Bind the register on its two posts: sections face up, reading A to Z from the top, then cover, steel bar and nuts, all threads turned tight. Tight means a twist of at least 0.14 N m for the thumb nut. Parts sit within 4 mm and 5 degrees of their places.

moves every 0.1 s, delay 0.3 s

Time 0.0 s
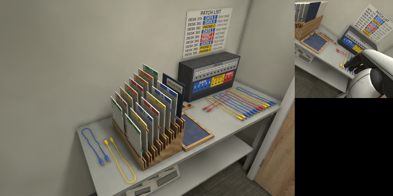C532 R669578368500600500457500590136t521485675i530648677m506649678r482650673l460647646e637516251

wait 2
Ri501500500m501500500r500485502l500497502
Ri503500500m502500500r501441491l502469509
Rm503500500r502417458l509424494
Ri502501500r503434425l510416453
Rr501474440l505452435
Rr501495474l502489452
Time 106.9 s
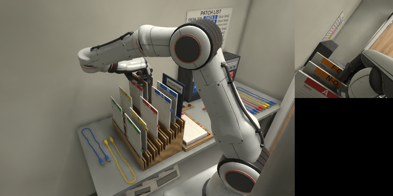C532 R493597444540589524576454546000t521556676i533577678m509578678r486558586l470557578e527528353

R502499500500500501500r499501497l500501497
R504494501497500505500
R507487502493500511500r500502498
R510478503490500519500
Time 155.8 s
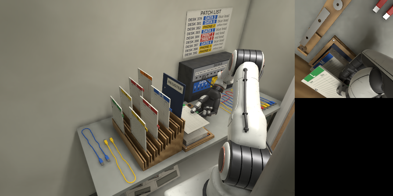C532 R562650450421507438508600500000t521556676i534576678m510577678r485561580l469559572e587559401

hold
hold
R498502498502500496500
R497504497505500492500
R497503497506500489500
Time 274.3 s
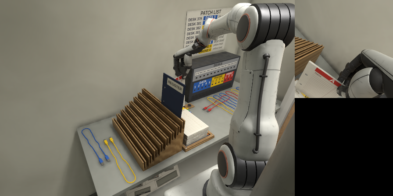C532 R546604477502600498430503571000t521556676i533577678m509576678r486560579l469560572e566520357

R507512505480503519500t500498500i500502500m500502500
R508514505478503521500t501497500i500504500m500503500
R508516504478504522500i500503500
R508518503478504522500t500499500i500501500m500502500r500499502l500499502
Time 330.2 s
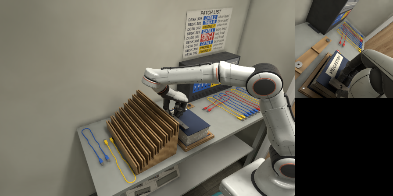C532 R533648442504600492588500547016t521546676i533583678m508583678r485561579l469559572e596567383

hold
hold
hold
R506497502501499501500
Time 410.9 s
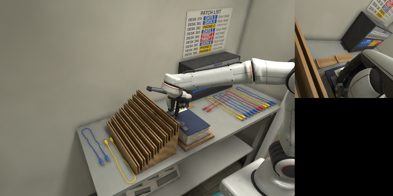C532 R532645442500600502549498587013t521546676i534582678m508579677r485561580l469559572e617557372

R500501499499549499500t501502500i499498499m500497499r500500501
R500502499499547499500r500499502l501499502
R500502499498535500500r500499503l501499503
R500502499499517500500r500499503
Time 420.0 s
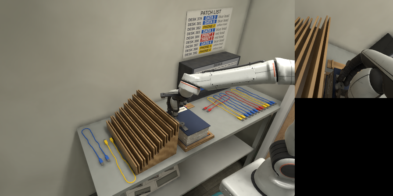C532 R532645441499600502496498600016t522548676i534586677m509585677r486561579l469559573e633555366

R501500501500549498500t501505499i500499500m500501501r500500501
R501502501499549498500r500499503l501499502
R501503501499550499500t500502500r500498504l501499503
R501503501499549499500l501499503
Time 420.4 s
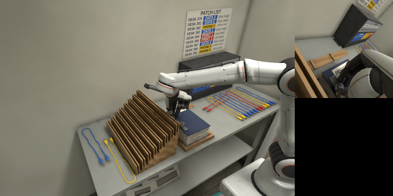C532 R532645442500600502563498578012t522550675i533583677m509583676r486561580l469559573e612559374

R502503501499547499500r500499502
R501503501499537499500l500499501
R501503501499520499500r500500501l500500501
hold
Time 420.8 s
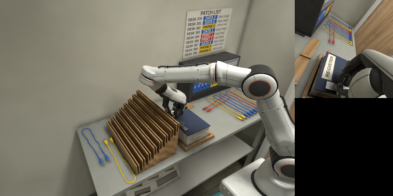C532 R532645441501600501599498516013t520550676i533584677m509584677r486559584l470558576e593569384

hold
Rt502502500
R503502500t501501500
Rt500499500
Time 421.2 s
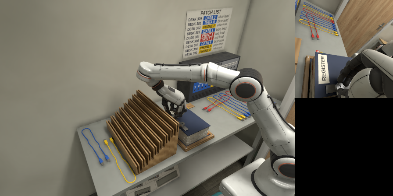C532 R532645441502600500599498490013t519550676i534584677m509584677r486559585l469557577e588574391

Rt500499500i500502500m500502500
Rt500498500i500503500m500503500
Rt501497500i500503500m500503500
R502501500500500500500t501494500i500505500m500505500r500500501l500500501
Rt503493501i500505501m500506501r500498504l500499502
Rt503493501i500505501r500497505
Rt502497501r500498504l500500502
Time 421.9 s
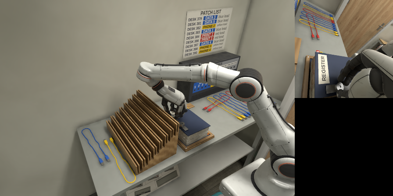C532 R532645441502600500599498490019t518546676i534587677m509587677r486559585l469557577e588575391

Ri500502500m500501500r500500503l501500502
R501498500r500500503l501500502
R500497500500498500500l500500502
R500498499500483500500r500501502l500500502
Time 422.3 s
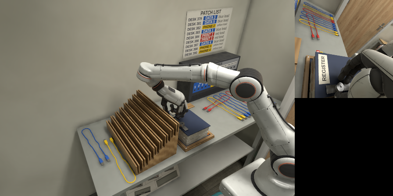C532 R532646442502600500599498490033t521539677i534592678m509593678r486556590l469557579e588574391

R501499498500465500500l500500502
R501498498500455500500
R501498498500452501500l501499501
R501498498500450501500l501499501
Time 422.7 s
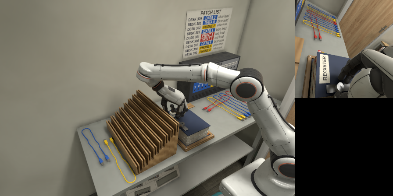C532 R532645442503600500600497500033t522539677i534593678m509594678r486557593l469557582e589573389

R502498498501450501500l501499501
R502498498501451501500
R502499498501452501500
R502499499501453501500
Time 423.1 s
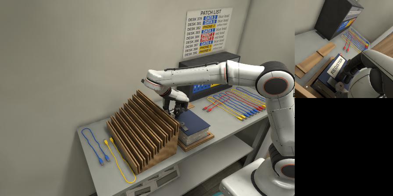C532 R532645442502600500576498565033t522539677i534593678m509594678r486557594l470556584e603563378

R502499499500455501500
R502498499500458502500
R502498499500461502500
R503498500500468502500
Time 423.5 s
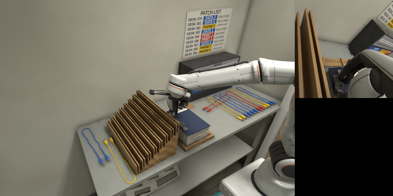C532 R532645441502600502513498599033t522539677i534593678m509594678r486557594l470555584e625556369

R502499500500475502500
R502499500500477502500
R502499501500478501500
R502499501500479501500
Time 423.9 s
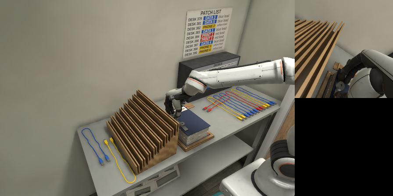C532 R532645441501600501457499590033t522539677i534593678m509594678r486557594l470555584e638555364

R501499501500480501500
R502499501500480501500
R502499501499480501500
R501499500499480501500
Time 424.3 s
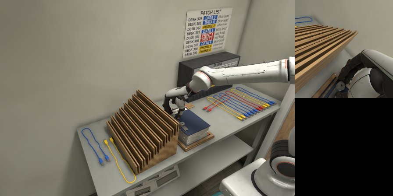C532 R532645441500600502429499570033t522539677i534593678m509594678r486557594l470555584e641555362

R501499500499479501500
R501500500499477501500
R501500501499476501500
R500499501499475501500
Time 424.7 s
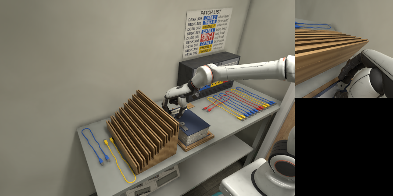C532 R533645441499600502411499546033t522539677i534593678m509594678r486557594l470555584e639555363

R500499501499474501500
R501500501499470500500
R501500501499464500500
R501500501498460500500
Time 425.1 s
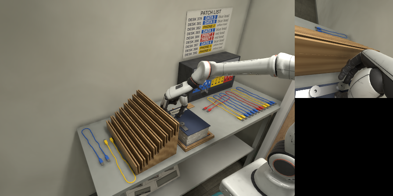C532 R533645441498600501401498511033t522539677i534593678m509594678r486557594l470555584e634555368

R500500501498456499500
R500500501498453499500
R500501500498453499500
R500502499498454499500
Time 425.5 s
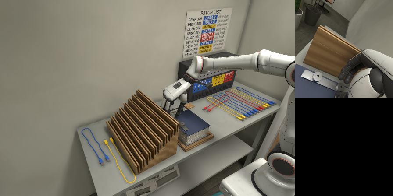C532 R533645442497600501409498459033t522539677i534593678m509594678r486557594l470555584e624557381

R500502498498464498500t500506500i500496500m500495500
R500501498499481498500i500490500m500490500
Rt500506500m500495500
R501499499t500500499i500495500m500495500
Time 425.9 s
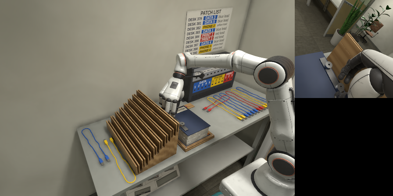C532 R532645442497600499457498410033t522539677i534593678m509594678r486557594l470555584e609566397

Rt500504499i500501500m500499500
Rt500508498i500500499m500498499r500500497l500501498
Rt501512497i499498499m500497498r500500496l501500496
Rt501513497i499497499r500500496l501501496
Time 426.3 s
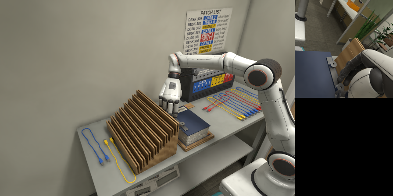C532 R532645442499600498473498404021t522543677i534584678m509586678r486557594l470555584e605569400

R501499499500508500500m500497499r499500496l501501496
R501499498500525500500r499500496l500501497
R502499498500539500500i500498499r500501496l500501497
R502499498500546501500m499496498r500501496l500501497
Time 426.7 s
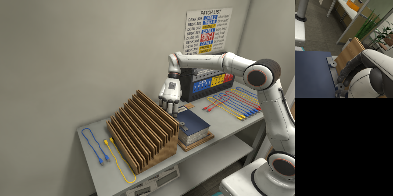C532 R532646442499600498473498404017t522545676i533583677m509584677r486557590l470556581e605569400

R501499498500549501500r500501496l500501497
R501499498501547501500r500501496l500501497
R501499498502543502500m500497499r500501497l500501497
R501499498502541502500t503510497r499502498
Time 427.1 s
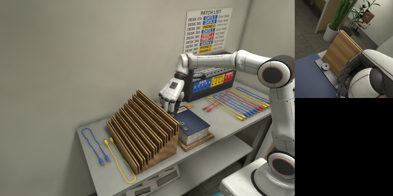C532 R532646442500600498429499429016t520546676i533583677m509584677r486558585l470558576e615562391

R501499498501535501500t503511497m500497499r499502498
R501499498501529501500i499497500m500496499
R501500498502527501500t503509498r500501499
R501500498502526500500
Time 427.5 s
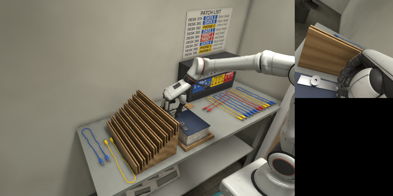C532 R532646442499600499401499488015t520547676i533583677m508583677r486559581l469559573e628556375

R501500499501524500500
R501500499501521500500
R501501499501520500500
R501501499501520500500t502503499i500499499m500497499r500500501l501500501
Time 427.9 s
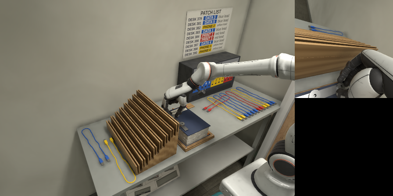C532 R532645442499600500405499530014t521548676i533583677m508584677r486561580l469559572e636555365

R501501499501520500500r500499503l501499503
R501501499501521500500
R501500499501522500500r500499503l501499503
R501500499501522499500
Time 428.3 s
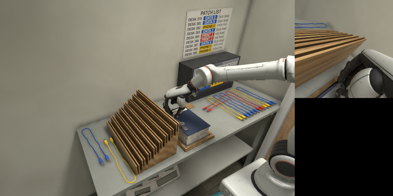C532 R532645442498600500421498561014t522548676i533584677m509584677r486560580l469559573e640555362

R500500500500522499500t501503500
R500500500500522499500i499497500r500500501
R501500500501527499500l500500501
R501501500501536499500
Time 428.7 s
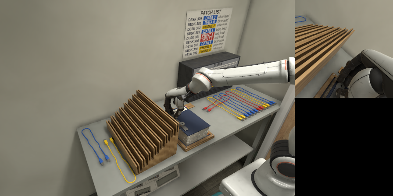C532 R532645441498600501441498581015t522549676i533584677m509584678r486559584l470558576e640555362

R501501500501542499500t500503499
R501501500500545499500i500497499
R501501500500547499500
R501501500500547498500
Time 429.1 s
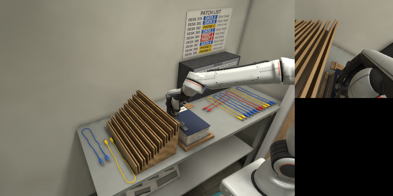C532 R532645442499600502480498598014t522548676i533584678m509583677r486559585l469558577e634555366

R501501500500549498500t500505499i499497499
R501502500499550499500t500506499i500499500
R502502500499549499500
R502502500499549499500m500499500
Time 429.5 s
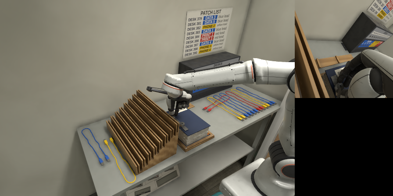C532 R532645442500600502547498588013t522548676i534583677m509582677r486559585l469558577e615558373

R501502500499547499500
R501503501499544499500r500500499
R502503501499529500500t503505499l501500499
R502502501499511500500r499500498l501500498
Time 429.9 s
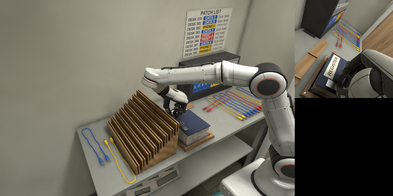C532 R532645441501600502595498533011t520549676i534582677m508581676r486559585l469558577e595567383

Rt504503499
Rm500501501
Rt503502500l501500500
Rt501501500m500500499l500500501
